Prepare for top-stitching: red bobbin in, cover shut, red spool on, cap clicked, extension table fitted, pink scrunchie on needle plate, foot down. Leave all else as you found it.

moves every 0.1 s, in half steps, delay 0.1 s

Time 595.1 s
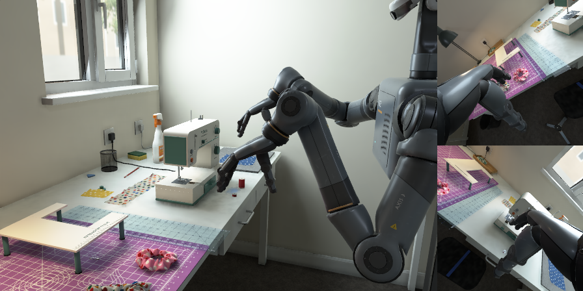C514 R536565562501600499403501524096t517487622i529606624m506607625r482607621e630551603 L519574453501600500597499476096t517513622i529394623m506393625r482393621e584597414

hold
R500494500 L500494500
R500480500e500482500 L500480500e498482502
R500464500e500464500 L500462500e500464500
R500452500e500454500 L500454500e500454500
R502454500e500456500 L502454498e498456500
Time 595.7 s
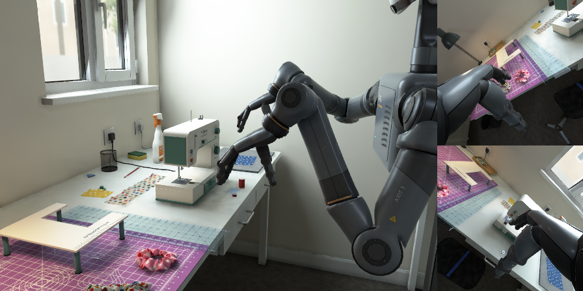C514 R536557562501600499403501524096t517487622i529606624m506607625r482607621e630545603 L519567453500600500597500476096t517513622i529394623m506393625r482393621e583590415

R500462500e502460500 L500462498e504460499
R500478500e504470501 L500476500e508470497
hold
L500500500
hold
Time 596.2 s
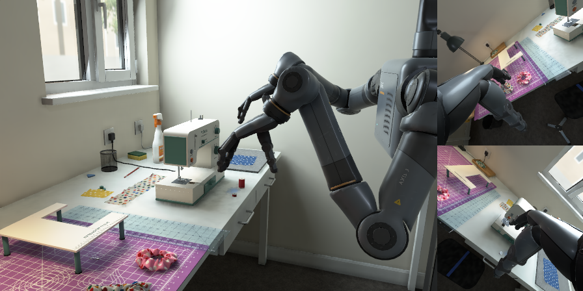C514 R536552562501600499403501524096t517487622i529606623m506607625r482607621e630539603 L519561453501600500597499476096t517513622i529394623m506393625r482393621e584584414

hold
hold
R493498491501500504500
R487498478501498508500
R477498463502496512500
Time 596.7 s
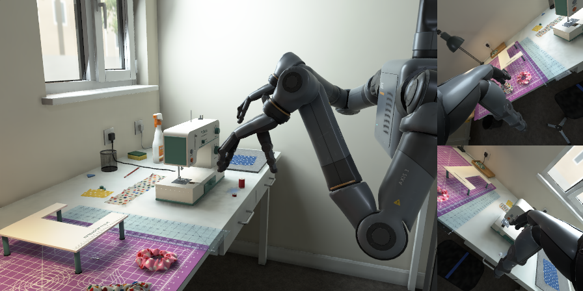C514 R535552560498600500403498524096t517487622i529606623m506607625r482607621e629539603 L519561453501600500597499476096t517513622i529394623m506393625r482393621e584584414

R467498449504496517500
R456500436505494521500
R451500429505492525500
R455498433505494523500
R463498443503494521500
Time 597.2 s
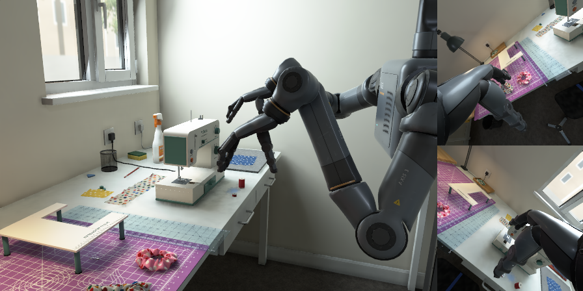C514 R523552544479598504404479518096t517487622i529606623m506607625r482607621e616544598 L519561453501600500597499476096t517513622i529394623m506393625r482393621e584584414

R473500458502496514500
R483500474501498510500
R492500487501498506500
hold
hold
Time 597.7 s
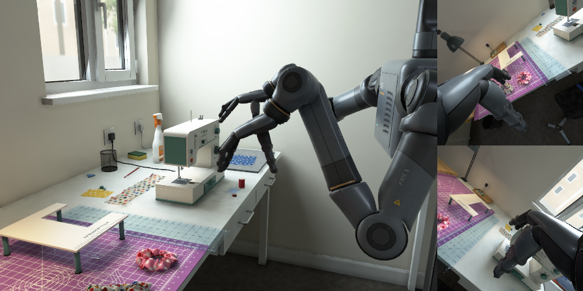C514 R518552537471595505406470515096t517487622i529606623m506607625r482607621e611546595 L519561453501600500597499476096t517513622i529394623m506393625r482393621e584584414

hold
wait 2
Re496530483
Re495562463
Re493576449
R500500500e494574441
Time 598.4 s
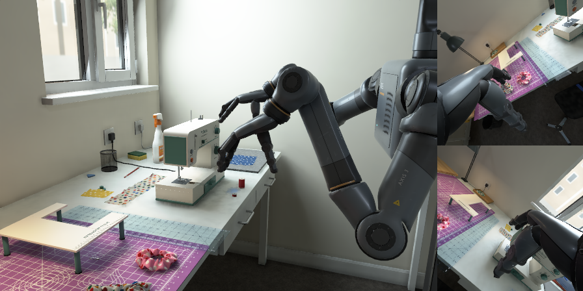C514 R518552537471596505406470515096t517487622i529606623m506607625r482607621e610557589 L519561453501600500597499476096t517513622i529394623m506393625r482393621e584584414

Re493568434
Re493564432
Re494558428
Re494552425
R500500500e493546420
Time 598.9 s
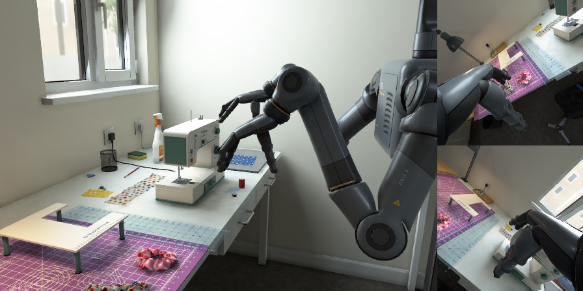C514 R518551537471595504406470515096t517487622i529606623m506607625r482607621e609574570 L519561453501600500597499476096t517513622i529394623m506393625r482393621e584584414

Re493542416
R500502498500500498500e495534419
Re497518445
hold
R502500502
